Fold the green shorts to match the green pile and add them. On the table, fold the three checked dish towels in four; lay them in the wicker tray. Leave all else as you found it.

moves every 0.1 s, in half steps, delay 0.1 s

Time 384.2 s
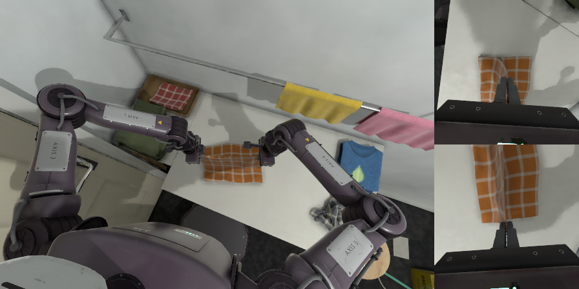C571 R529716306484599502503499600002e577627244 L464714310510600501503499600002e397601310

R499532531496500499500 L498536533496500499500
R499536528 L499536531496500499500
R499538526497500500500 L499538528497500500500
R500540524 L499542526497500500500
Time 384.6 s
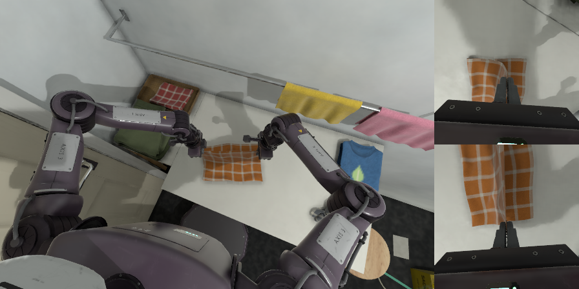C571 R529723313485599498503502600002e570630251 L464723318510599497504502600002e399607310

R500538524497502500500 L500542524497500500500
R500530516 L500532518
R498520509498500499500 L498522511
R500510503 L497510503500500500500
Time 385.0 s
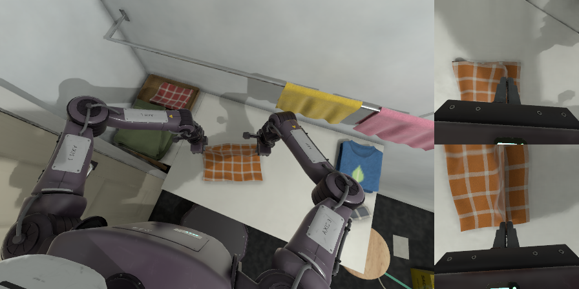C571 R529732319484599496504505600002e563633257 L464732324510599495503505600002e403613310

hold
hold
hold
hold
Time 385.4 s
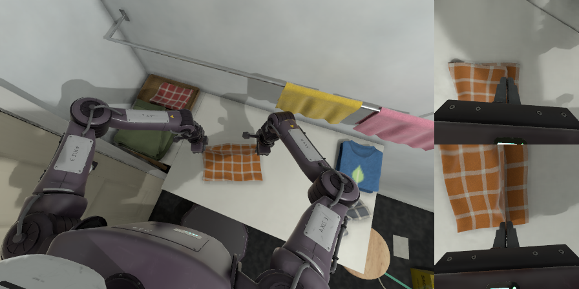C571 R529733319485599496503505600002e562633258 L464733324510599495504505600002e404614310

R497486492 L498484490
R496472483501498498500 L497468482500498500500
R498460477503498500500 L498456472503498500500e482472503
R497454470504498501500 L498450463504498501500e485468502
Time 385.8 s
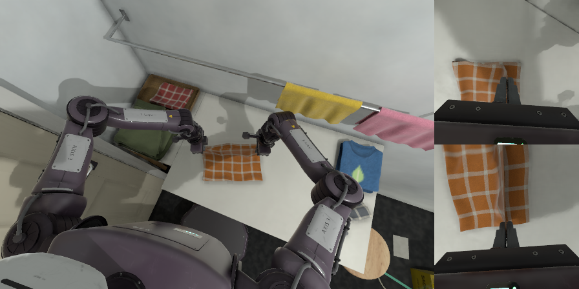C571 R529731318485599496503504600002e564632257 L464730323510599495503505600002e402612310

R496454468 L496448459504498501500e480468501
R498456466503498500500 L499450459503498500500e479472500
R498458466503496500500 L496454459503498500500e484476500
R496458465504496501500 L499454459503498500500
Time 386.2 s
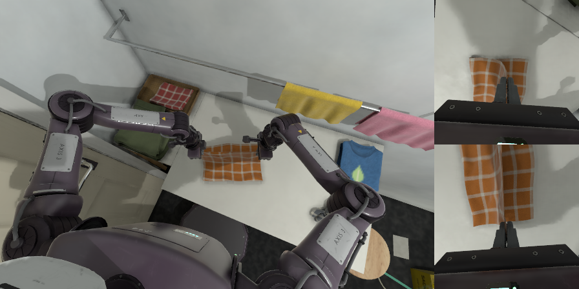C571 R529721311485599499502501600002e572629250 L464719314510600499501501600002e397605310

R497458460504498501500 L498454453504498501500
R498458456506500500500 L498452451507500501500
R498460453506500500500 L499456449506500500500
R498462453506500500500 L499460449506500500500
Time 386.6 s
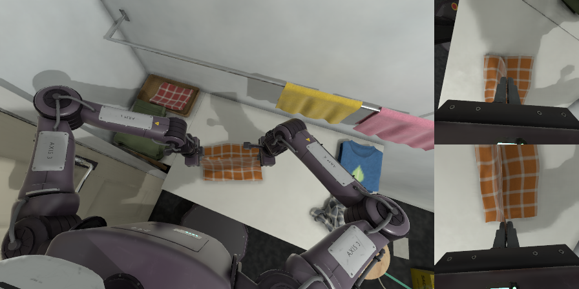C571 R529712303485599503500497600002e579625241 L463709305510599503500497600002e394600310

R498468451506500500500 L498468448507500501500e514484502
R498474448506500500500 L498476445507500501500e521490503
R499478446507500501500 L499486441506500500500e526500504
R499482441507500501500 L500490436506500500500e536502505
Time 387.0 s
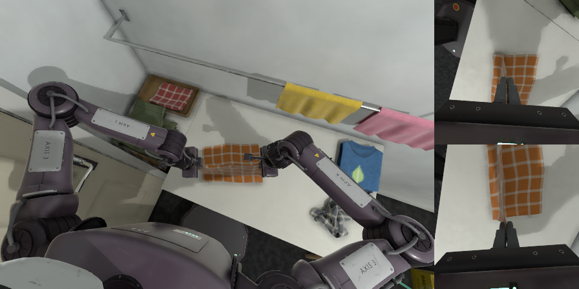C571 R529705292485599508500492600002e584621231 L463701293510599508500492600002e396597310

R497486439507500501500 L498494435507500501500
R499494441506500500500 L496500438508500499500
R498508448506500500500 L498512445506500500500
R497520455504500501500 L498526453506500500500
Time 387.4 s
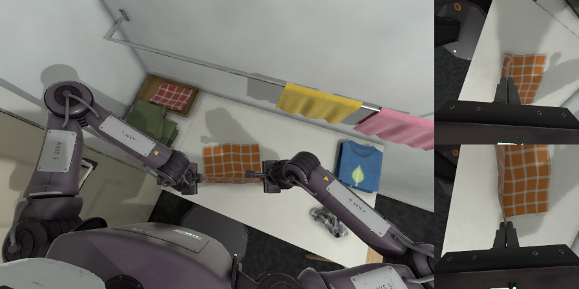C571 R529702280485598513500487599002e588617218 L464700279510599514500486599002e405598311

R498524466504500501500 L498532466
R498522477 L498526477503500500500
R496512489 L498514487
L497504495
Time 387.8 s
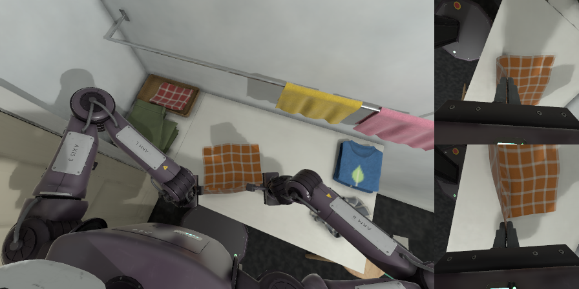C571 R529707272485598516500484599002e589615211 L464706271510598516500483599002e414605311

hold
hold
hold
hold
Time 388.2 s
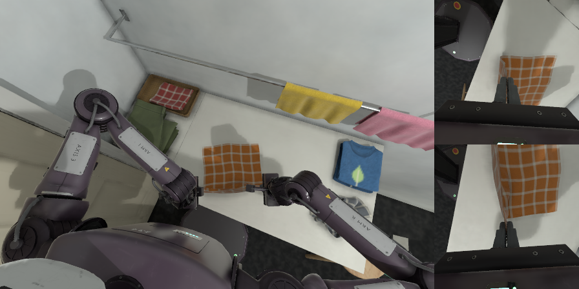C571 R529707272485598516501484599002e589615211 L463707271510598517500483599002e415606310

hold
R498500499501500498500
hold
R497498497
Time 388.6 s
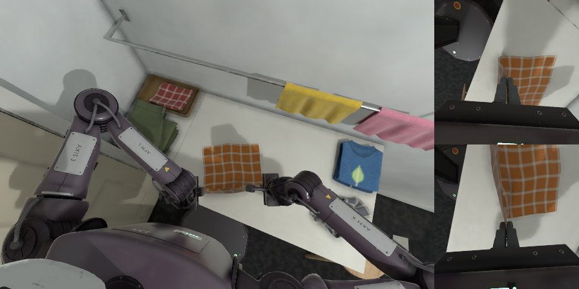C571 R529708272485598516501484599002e589615211 L464707271510598517500483599002e415606310

hold
hold
hold
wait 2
R498500511 L497500513
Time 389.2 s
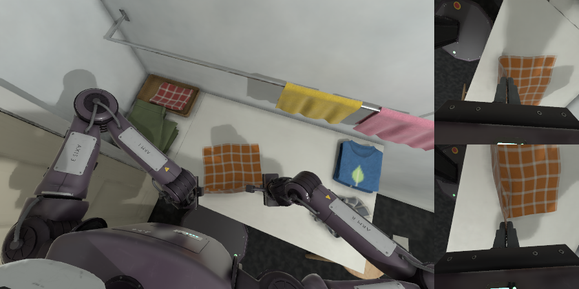C571 R529707272485598516500484599002e589615210 L464707271510598517500483599002e415606310

R497500524497500500500 L498500527497500500500
R497502537494500500500 L497502540493500499500e452482503
R496504544493500499500 L496504547493500499500e452482503
R497504546493500499500 L498504548493500499500e456486502
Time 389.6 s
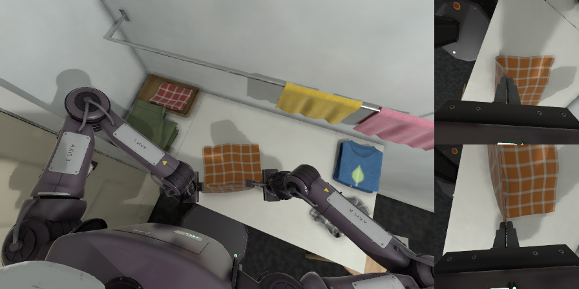C571 R529708275485598515500485599002e588618215 L464707275510598515500485599002e409603311

R499506544493500499500 L497504546493500499500
R497508543494500500500 L497508546494500500500
R499512541494500500500e482512551 L499512547494500500500
R500514543493500499500 L499514547493500499500
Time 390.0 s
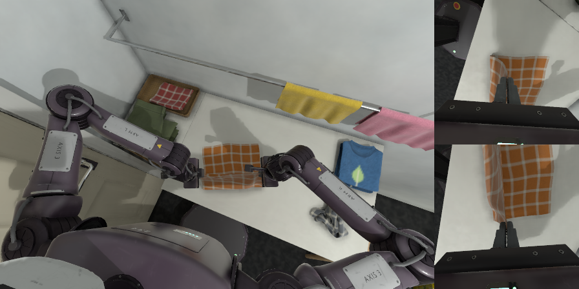C571 R529710287485598509500491600002e585622226 L463709288510599509500491600002e400601311

R499516544493500499500 L499516547493500499500
R497518543494500500500 L497520546493500499500
R499520541496500499500 L499524544494500500500
R498522538496500499500 L500524540496500499500e506508500
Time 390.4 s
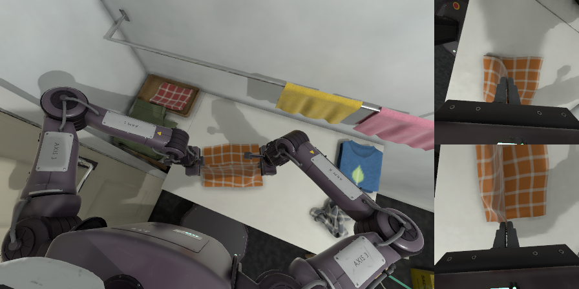C571 R529714297484599503500497600002e581625237 L464713299510599503500497600002e396602310

R500524537494500500500 L500524537496500499500
R500526537494500500500 L501526538496500499500
R498528536496500499500 L498530536496500499500
R499532534 L497534534497500500500
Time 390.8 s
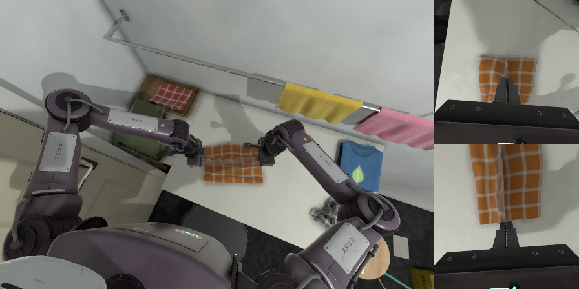C571 R529720306484599499500501600002e575629246 L464719308510599499500501600002e397605310

R499536534498500499500 L498536533497500500500
R499538531497500500500 L501538530497500500500
R499538528497500500500 L499540528497500500500e512540495
R500532521498500499500 L500532521e508540494
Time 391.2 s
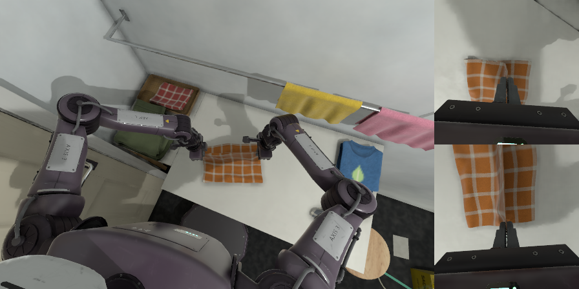C571 R529728314484599496500504600002e567632253 L464727316510599497500503600002e400610310

R498520514498500499500 L497522513498498499500e513522498
R498508506 L499510504e513506501
L498500499500500500500e506504500
hold
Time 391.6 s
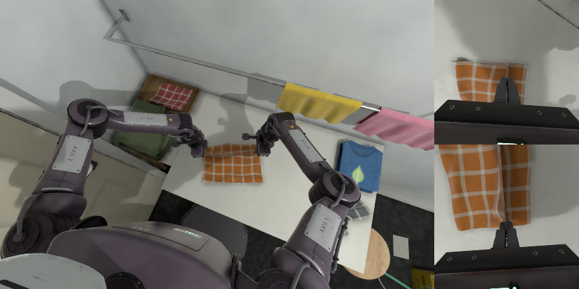C571 R529733318485599495500505600002e562634258 L464733319510599495500505600002e401615309

L498498499
hold
hold
hold
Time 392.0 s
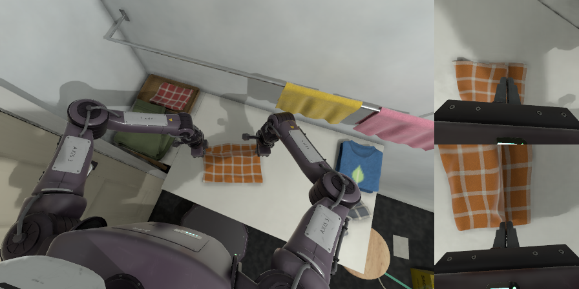C571 R529733318485599495500505600002e562634258 L464733319510599495500505600002e401615309

hold
R499484492 L498482493
R499470486 L498464487
R497458479503500500500 L497452479503500500500
R497452473 L497446473
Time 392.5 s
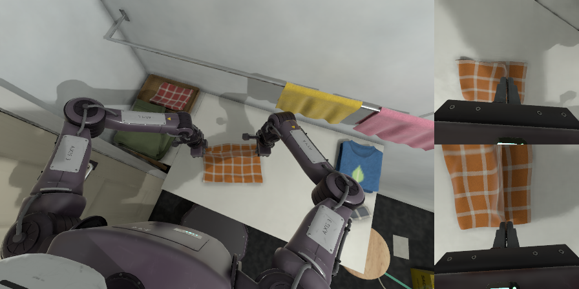C571 R529730317485599495500505600002e564632256 L464729318510599495500505600002e400613310

R498452472503500500500 L497444470503500500500
R498456469 L496450468503500500500
R498460469502500501500 L496458465502500501500e496474502
R498464466502500501500 L498462463502500501500
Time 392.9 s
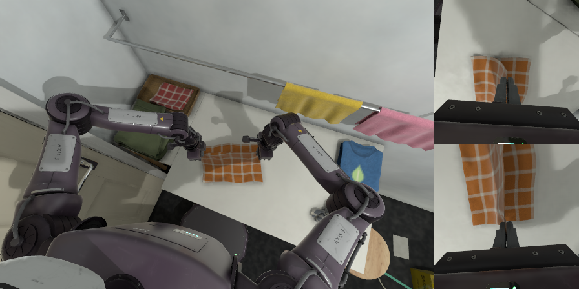C571 R529720311485599498500502600002e571629250 L464717312510599498500502600002e394607310

R498468463503500500500 L500466460503500500500
R497470458503500500500e523484470 L497472458504500501500
R497474449504500501500e529480461 L498476448506500500500
R499476443507500501500 L499480438506500500500
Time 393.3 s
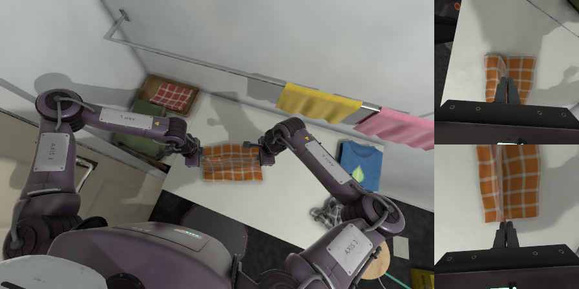C571 R529713303485599500500500600002e577626243 L463710304510600500500500600002e393603310

R499478441507500501500 L498482435507500501500
R499482446506500500500 L499486441507500501500
R498492463506500500500 L499496462506500500500
R498506485 L499510483506500500500
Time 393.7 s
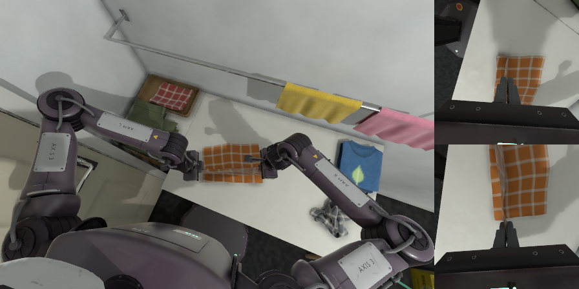C571 R529708291485599506501495600002e584622231 L464706290510599506500494600002e396603310

R497528500502498501500 L497534500
R497546513 L496554510500500500500e506528500
R499546523498500499500 L499552520497502500500e500522500
R500538527496500499500 L499542528496502499500e496514499
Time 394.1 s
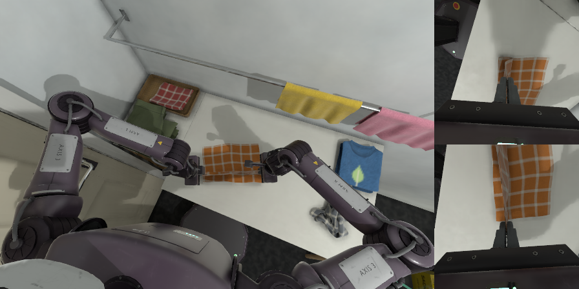C571 R529714290484598507500493600002e584624230 L464713289510599508500492600002e398607310

R498530533494500500500 L500534537493500499500
R498530538494500500500 L499532541493500499500
R500530540494500498500 L499532544494500500500
R500530540494500498500 L499534544494500500500
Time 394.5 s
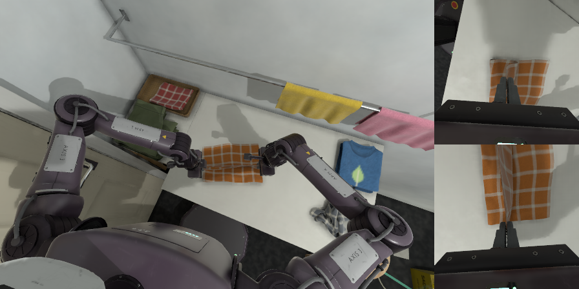C571 R529722298484599503500497600002e579629238 L464722298510599503501497600002e397610310

R500530537496500499500 L500534540494500498500
R498532536494500500500 L500534540494498498500
R498534536494500500500 L498534538494498500500
R499532534496500499500 L500532537494500500500
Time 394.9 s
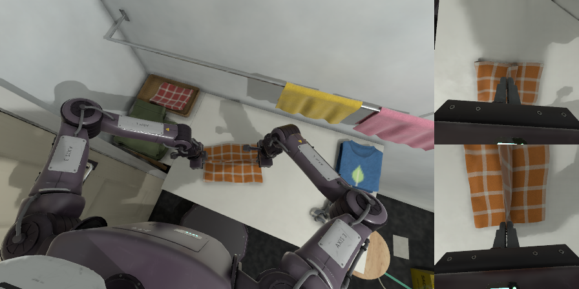C571 R529730307484599498500502600002e571633247 L464730307510599498500502600002e398614309

R500524527496500499500 L499524528
R500514518 L500516518497500500500
R499506507 L498508509
hold
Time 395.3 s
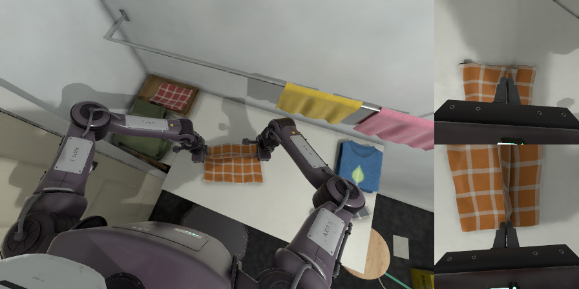C571 R529736314484599495500505600002e564635255 L464736314510599495500505600002e401618309

hold
hold
hold
R499504504 L501504508
